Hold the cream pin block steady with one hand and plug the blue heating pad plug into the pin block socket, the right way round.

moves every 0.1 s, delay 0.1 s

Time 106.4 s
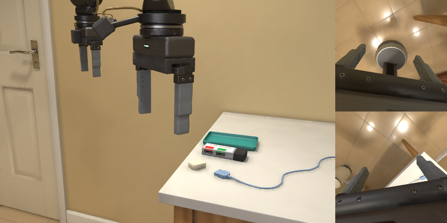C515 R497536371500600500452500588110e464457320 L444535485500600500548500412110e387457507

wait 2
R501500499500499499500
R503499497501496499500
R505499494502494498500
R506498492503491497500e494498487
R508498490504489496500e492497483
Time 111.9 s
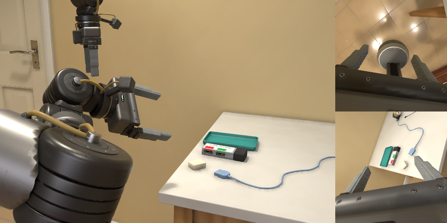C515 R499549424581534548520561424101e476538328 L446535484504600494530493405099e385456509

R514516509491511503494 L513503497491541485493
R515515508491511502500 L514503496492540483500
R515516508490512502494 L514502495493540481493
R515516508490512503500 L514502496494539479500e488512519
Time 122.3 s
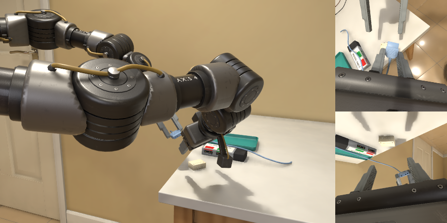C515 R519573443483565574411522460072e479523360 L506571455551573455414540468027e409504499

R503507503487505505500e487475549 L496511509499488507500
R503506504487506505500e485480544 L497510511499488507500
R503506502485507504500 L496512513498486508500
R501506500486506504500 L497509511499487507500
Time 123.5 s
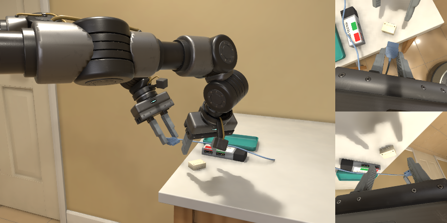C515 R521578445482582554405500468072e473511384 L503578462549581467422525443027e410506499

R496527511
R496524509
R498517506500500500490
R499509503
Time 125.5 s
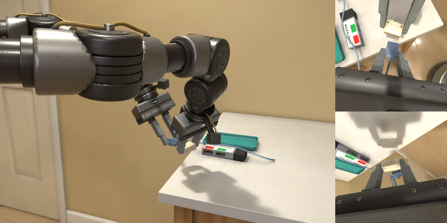C515 R513577449488585552418521447039e478513370 L504578460549581467422525443027e410506497

hold
hold
hold
L500500500501501500500
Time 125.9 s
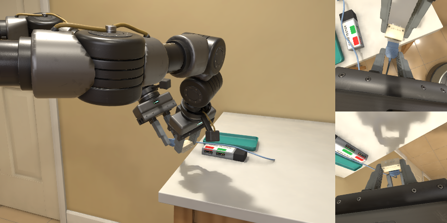C515 R512577449489585552421525443039e478513368 L505578459549581467422524443027e411506495

L501501501501502499500
L502501500501503499500
L502501499
L502500498
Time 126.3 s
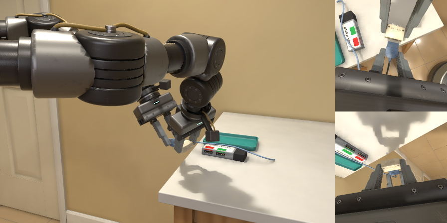C515 R512577449489585552421525443039e478513368 L505578459549581467420525445027e411506495

L502499497
L502499496
L503499496
L503500496
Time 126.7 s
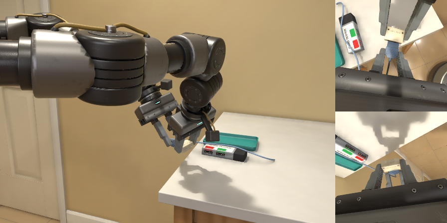C515 R512577449489585552421525443039e478513368 L506578458549581467420525445027e412506493

L503500496
L503499495
R499500501 L502499495
R498500502 L502499495
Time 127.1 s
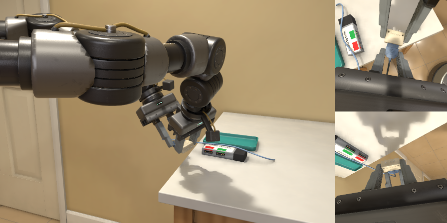C515 R512577449489585552421525443039e478513368 L507578457548581467420525445027e413507491

R497500503500499500500 L502499495
R497500504 L503499494
R496500505 L503499494
L503498493
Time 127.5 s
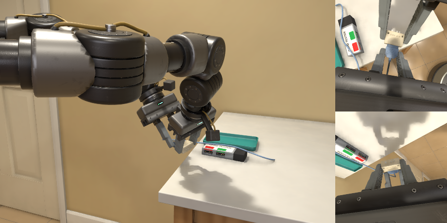C515 R512577449490585551422525443039e478513368 L508578456548581468420525445027e413507490

R495500506 L504498493
L504498492
R494500507 L504498491
R493500508 L505498490
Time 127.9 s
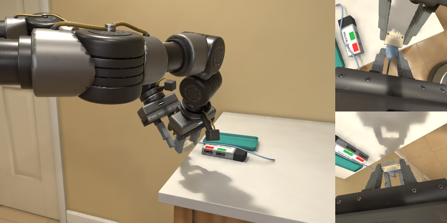C515 R513577449490585551421525443039e478513369 L508578456548582468420525445027e414506488

L505498490
R492500509 L506498489
R491500510 L506498488
R490500511 L506498487
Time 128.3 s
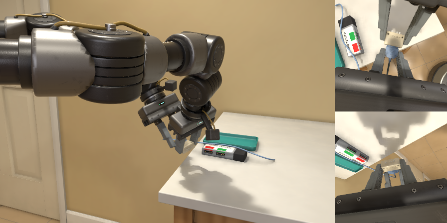C515 R513577449491586550421525444039e478513369 L509578455548582469420525445027e414506487

R499499500501500500500 L499499500500500500500
R499499500502499501500 L499499499499501499500
hold
hold
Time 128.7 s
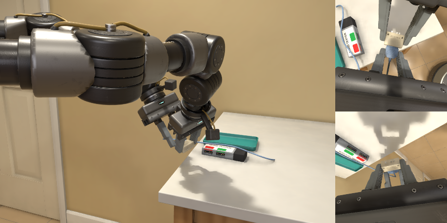C515 R513577449490585552421525444039e478513368 L508578455548582468420525445027e414506488

hold
L499499500
R499499500500499500500 L498499499499500499500
R498499500 L499499498
R498500501 L500500498498501499500
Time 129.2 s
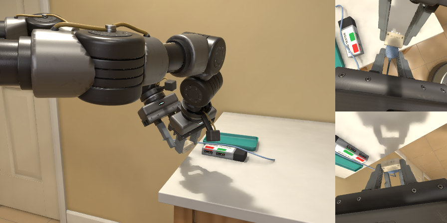C515 R513577449490585552421525443039e478513368 L508578455548581468421526445027e414507488

R498500502 L501499497499501499500
R498500503 L502499496
R497500504 L502498495
L502498494
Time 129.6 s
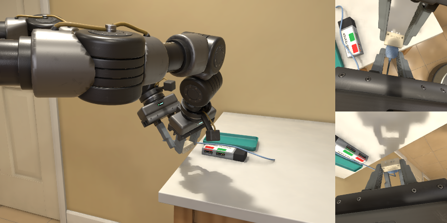C515 R513577449490585551422525443039e478513368 L508578455549581467421526445027e414507489

R496500505 L503498493
R495500506
R495500507502499501500 L504498492
R494500507 L504498491
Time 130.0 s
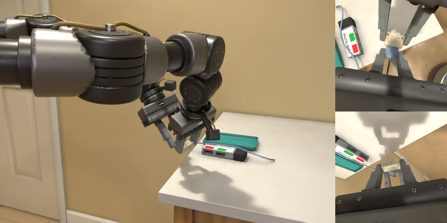C515 R513577449490586551421525443039e478513368 L509578455549581468421526445027e414507488

R494500507 L504498490
R493500508 L504498490
L505497489
R492500510 L505497489
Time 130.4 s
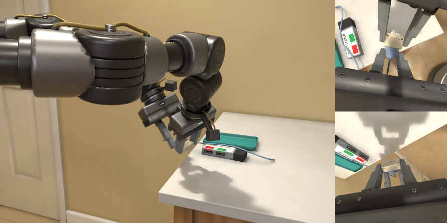C515 R513577449490586551421525443039e478513368 L509578454548581468421526445027e414507487

L506497488
R491501511 L506497487
R490501512 L507497486
R489501513 L507497485
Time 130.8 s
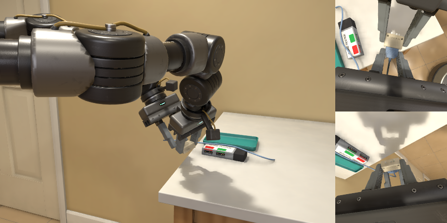C515 R513577448491586551421525444039e478513368 L509578454548582469421526445027e415507486

R488501514 L507497484
L507496483
R487501515 L508496482
R500500500500500500500 L500500500500500500500
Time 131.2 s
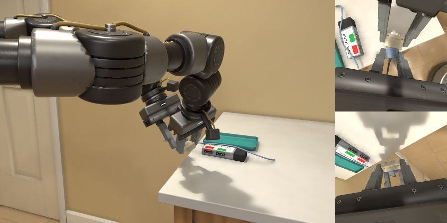C515 R513577448492586550421525444039e478513368 L509578454548583470421525445027e415507485

hold
hold
hold
hold
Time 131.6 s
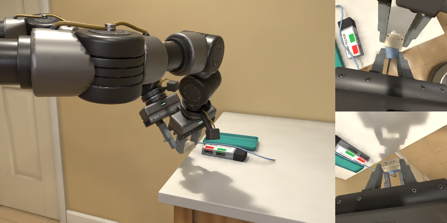C515 R513577448492586550421525444039e478513368 L509578454548582470421525445027e415507485

hold
L498499501
L498500502500500500523
L499500502
L500498500
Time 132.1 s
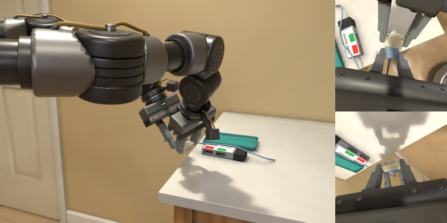C515 R513577449492586550421525444039e478513368 L509578454548582470421525444027e415507485

L497492501
L491484504
R502500499500503503500 L484473510
R505502499500507508500 L479465513
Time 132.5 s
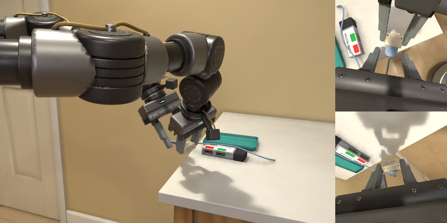C515 R513577448492586550421525444039e478513368 L508576455548583470421525445050e414505488

R510506498499512513500 L478461515
R514511497499515516500e482495545 L478463514
R515518498500516516500e481504545 L483470511
R515524498500515514500 L487479508
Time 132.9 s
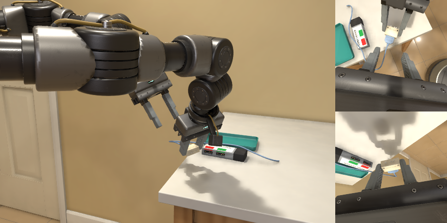C515 R516580448486585551412512455039e475512378 L500562460548582470421526444050e408495500

R509525498500510510500 L493489504
R505524498
R501516499 L500499499
R500508501500500500533
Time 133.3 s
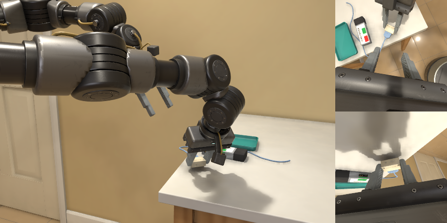C515 R520588447481583553405499468039e471518386 L497556462548582470421525444050e405492504

hold
R499500500
hold
hold
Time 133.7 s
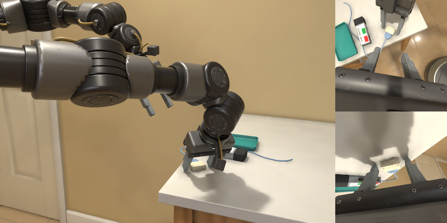C515 R520590447481583553405499468068e470519386 L497556462548582469421525445050e405491504

hold
R500499500
R501490497
R503478492
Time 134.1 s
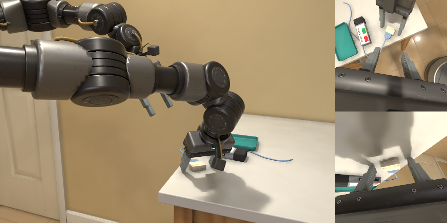C515 R520590447481583553405499468072e470519386 L497556462548583470421525445050e405492504

R506461485
R506450481
R506449481
R504459485
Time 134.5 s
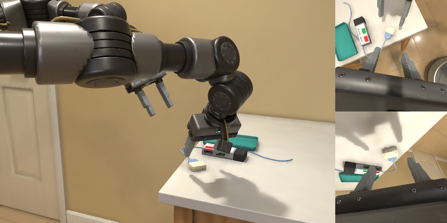C515 R523575441482583553405499468072e473510382 L497556462548583469421525445050e405492504

R502476491
hold
hold
hold
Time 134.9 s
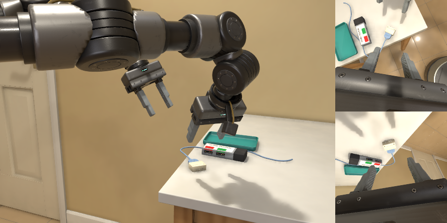C515 R523567438481583553405499468072e475503378 L497556462548583469421525445050e405492504

hold
hold
hold
hold
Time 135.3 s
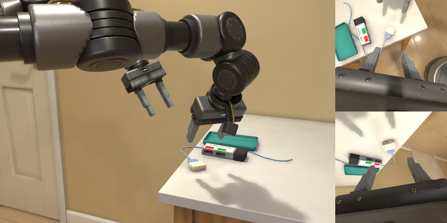C515 R523567438481583553405499468072e475503378 L497556462548583470421525445050e405492504

hold
hold
hold
hold
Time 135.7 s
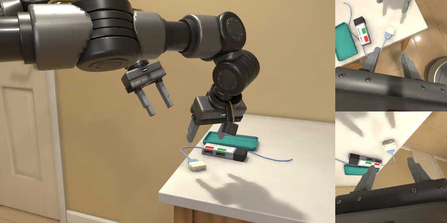C515 R524567438481583553405499468072e475503378 L497556462548583469421525445050e405492504

done
